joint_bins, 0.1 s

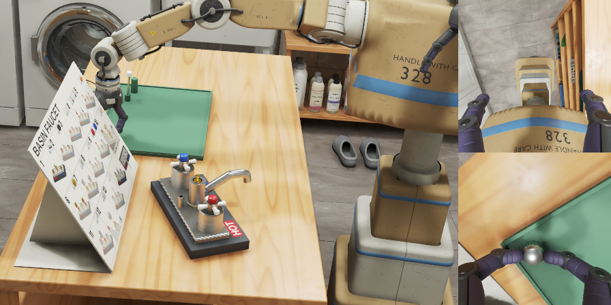R joints -53 105 -23 42 -22 55 -65, 154 -799 877, 0 0 -100, -88 47 0, 24, tips 0 -22 129, 0 18 130. L joints 166 -12 -124 82 -29 78 -62, 284 -8 1226, 0 0 -100, 0 -100 0, 126, tips 0 75 146, 0 -74 147. Torso joints 504. Base. Camera 1813 -330 1810, -87 -8 -48, -14 99 8

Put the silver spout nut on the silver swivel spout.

144 129 118 135 120 124 120 17 128 128 128 128 128 128 128 128 128 128 128 128 128 255 128 128 128 128 128 128 128 128 128 128
